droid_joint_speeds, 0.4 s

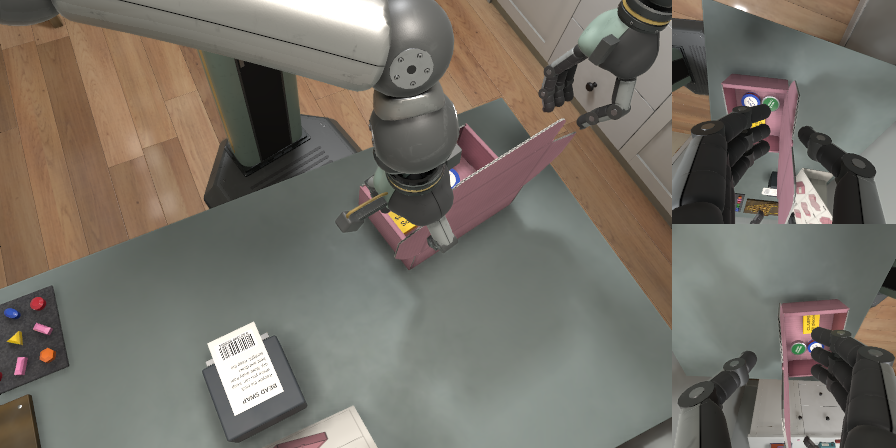R joints 110 25 -115 86 -64 24 -25, 600 -108 248, 0 19 -98, -100 3 0, 58, tips 0 -39 145, 23 37 146, 0 37 146, -23 37 146. L joints 117 33 -126 91 -57 27 -30, 597 186 249, 2 -20 -98, 100 0 2, 29, tips 0 24 145, 23 -23 146, 0 -22 146, -23 -23 147. Torso joints 799. Base. Camera 769 -356 835, -34 24 -91, 58 81 0

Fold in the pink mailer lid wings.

[-0.21, -0.05, -0.06, -0.09, 0.13, -0.12, -0.03, 0.62, 0.000, 0.015, 0.000, 0.000, -0.013, 0.000, 0.000, -0.013, 0.000, 0.000, -0.013, 0.000, -0.31, -0.09, 0.06, -0.27, 0.03, -0.07, -0.21, 0.84, 0.000, -0.011, 0.000, 0.000, 0.012, 0.000, 0.000, 0.011, 0.000, 0.000, 0.016, -0.002, 0.001, 0.000, 0.000, 0.000]
